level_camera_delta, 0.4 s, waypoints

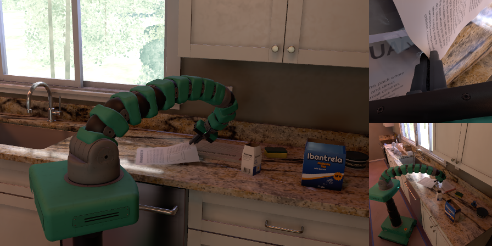R 52 576 1815, -61 70 36, -78 -61 -15, 2. Camera 619, 1 26 97, 100 -3 0

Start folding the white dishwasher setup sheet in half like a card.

R472445497505497450498
